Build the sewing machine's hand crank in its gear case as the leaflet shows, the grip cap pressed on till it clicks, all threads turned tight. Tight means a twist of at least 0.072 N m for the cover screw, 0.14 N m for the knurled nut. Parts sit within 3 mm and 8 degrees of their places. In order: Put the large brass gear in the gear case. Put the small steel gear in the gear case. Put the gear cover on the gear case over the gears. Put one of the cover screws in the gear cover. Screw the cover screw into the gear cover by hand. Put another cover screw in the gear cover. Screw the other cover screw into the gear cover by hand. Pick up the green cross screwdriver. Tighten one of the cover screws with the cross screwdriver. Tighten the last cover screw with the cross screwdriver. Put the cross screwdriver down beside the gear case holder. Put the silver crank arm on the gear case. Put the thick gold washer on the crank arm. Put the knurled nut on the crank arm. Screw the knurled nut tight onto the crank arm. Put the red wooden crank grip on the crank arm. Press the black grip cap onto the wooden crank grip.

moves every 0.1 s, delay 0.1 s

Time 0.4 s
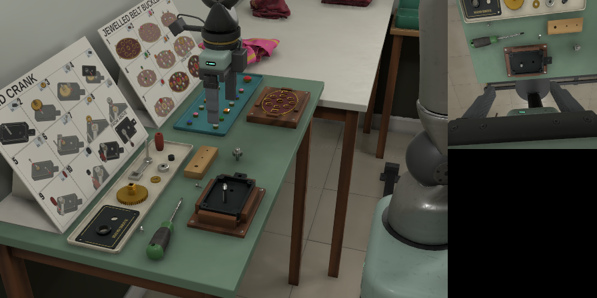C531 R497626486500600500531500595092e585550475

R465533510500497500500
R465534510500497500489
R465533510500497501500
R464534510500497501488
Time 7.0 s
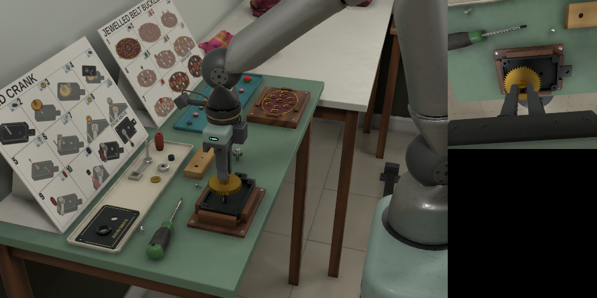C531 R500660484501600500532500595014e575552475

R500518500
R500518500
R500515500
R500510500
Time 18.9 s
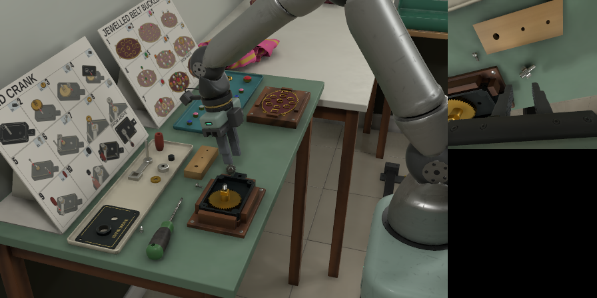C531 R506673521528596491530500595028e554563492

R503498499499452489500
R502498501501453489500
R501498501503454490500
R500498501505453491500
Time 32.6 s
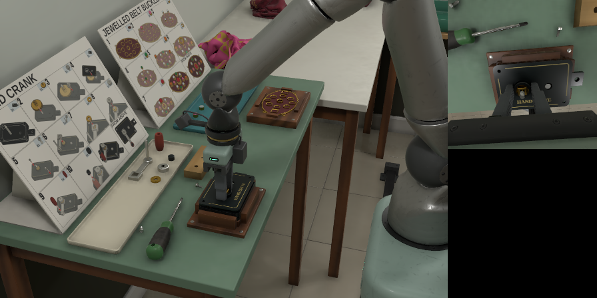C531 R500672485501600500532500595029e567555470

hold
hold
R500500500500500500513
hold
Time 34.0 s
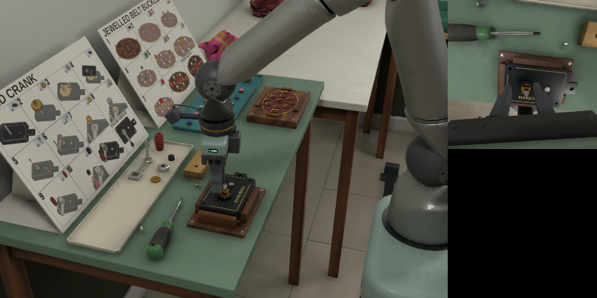C531 R495665483500600500497500600035e567555471

R474504490500451500500
R474504490500450500496
R474503490500450500500e480510502
R473503490500451500496e480510502
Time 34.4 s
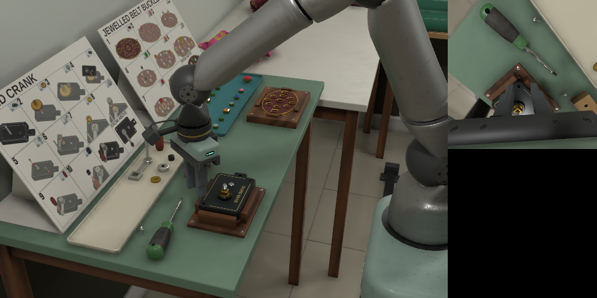C531 R483666478500600500429500570027e558559473

R473503490500451500500e480511505
R474503491500450501496e481512507
R474503490499450501500
R474503490500451500497
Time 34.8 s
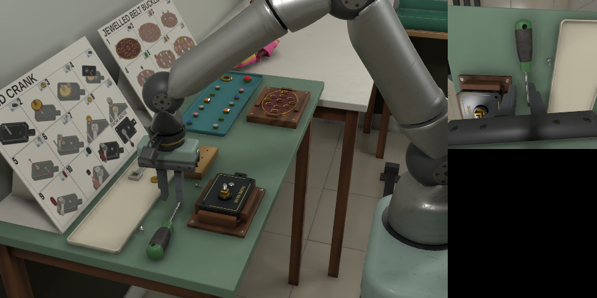C531 R471667474500600500400500500019e549565476

R475504491500453500500
R477507491500457500500
R483515494500468500500
R490521496500481501500
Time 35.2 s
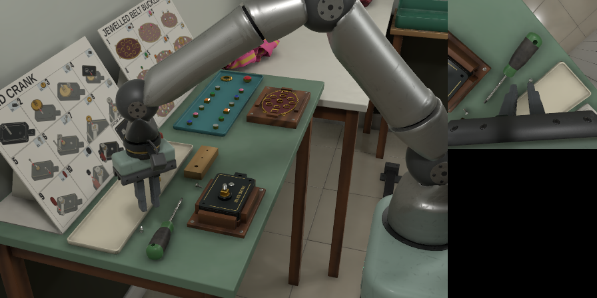C531 R461670470501600500422501437016e540572479

R496521498500492501500
R499517499500498500500
R500510500
hold
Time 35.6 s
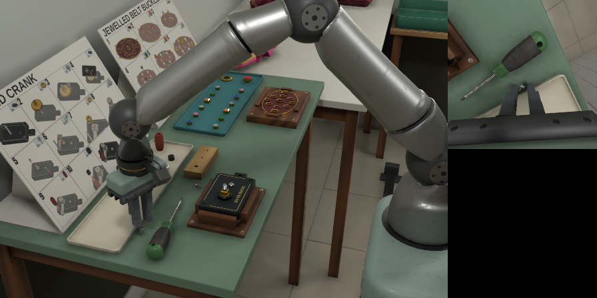C531 R459678469501600500431501428016e537575480

R501500500
hold
R500501500499499500500
R500506500499496500500
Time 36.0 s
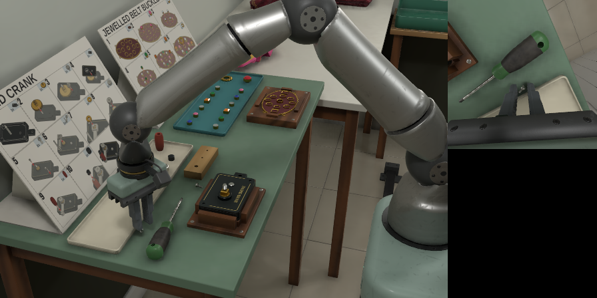C531 R459679469500600500430500428016e537575480

R500512500500494501500
R500513500500496500500
R500510500500498500500
R500506500
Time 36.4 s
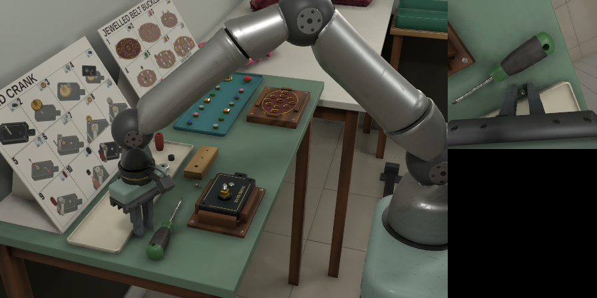C531 R459683469500600500435500424016e535577481

hold
hold
R500500500500500500484
hold
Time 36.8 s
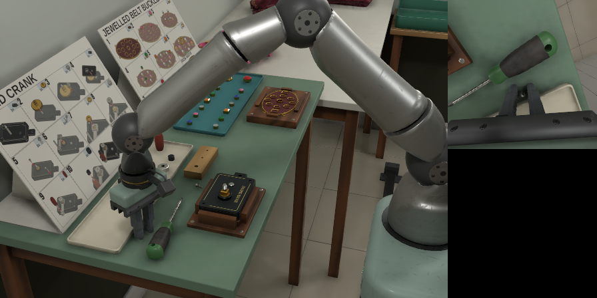C531 R459684469500600500436500423015e535577481

hold
hold
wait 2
R500488501
R499477503
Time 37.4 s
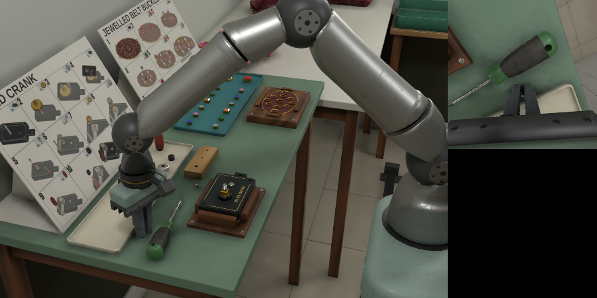C531 R459682469500600500436500423008e535576481

R496475508
R492481515
R487491525
R483501533
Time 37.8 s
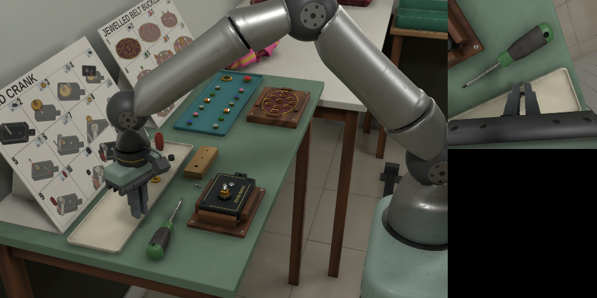C531 R456674476500600500436500423008e537575484

R482508534e487514511
R485509531
R490511521
R494514512
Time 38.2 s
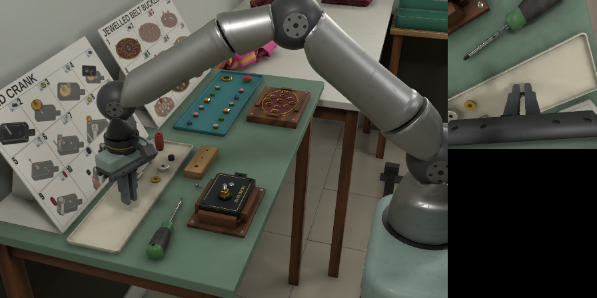C531 R449678489500600499436500423008e531581489

R497514504
R499512501
R500507500
hold
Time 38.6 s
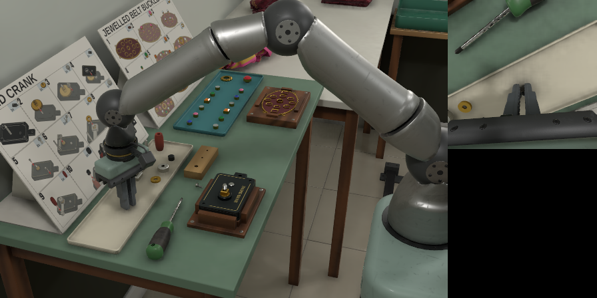C531 R448683490500600500436500423008e529584489

hold
hold
R500500500500500500514
hold
hold
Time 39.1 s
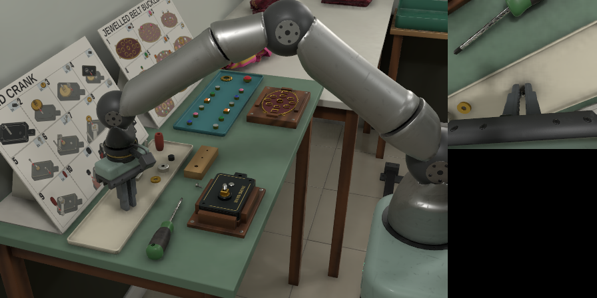C531 R448683490500600500436500423022e529584489

hold
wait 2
R500490500502502502500
R499482500505505505500
R497486501510511510500
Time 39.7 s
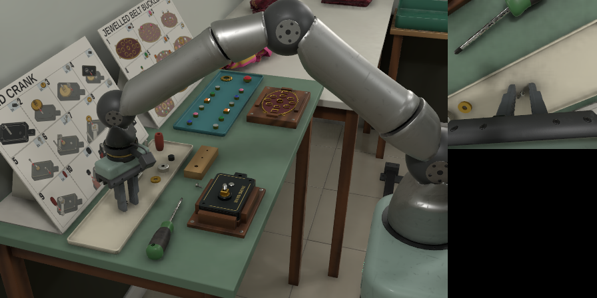C531 R448680490498600502434500425022e532581487

R495495503516517515500
R496499502520519516500
R497499502522520515497
R497498503523520514497
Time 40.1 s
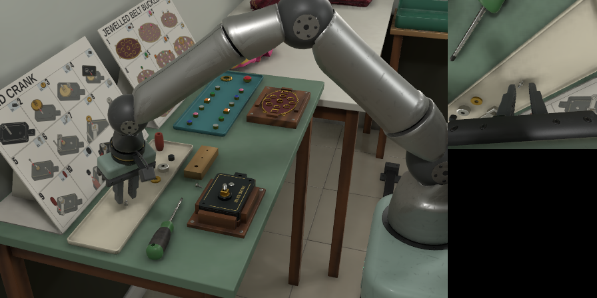C531 R447678491481594529417501444022e535576469

R499497503524520512500
R499496503526521510500
R500496503526520508500
R501497502521515505500
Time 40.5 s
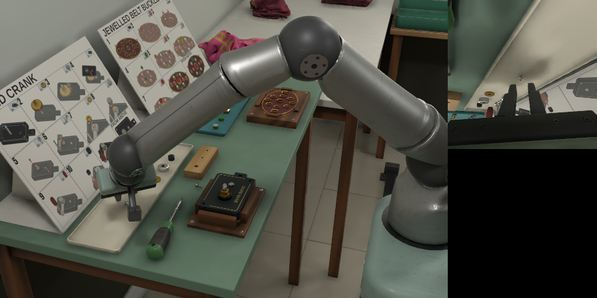C531 R446677492481572567404500473019e532586445

R501497501515511503500
R500498500508506502500
R500500500
R500500501501500500500
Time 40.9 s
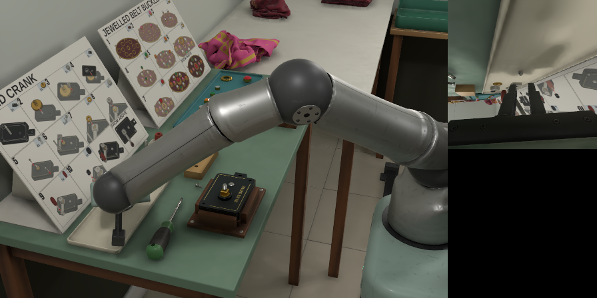C531 R446675493488558581401499486019e529592439

hold
R500501499
R501506500496498499500
R501512500492495498500
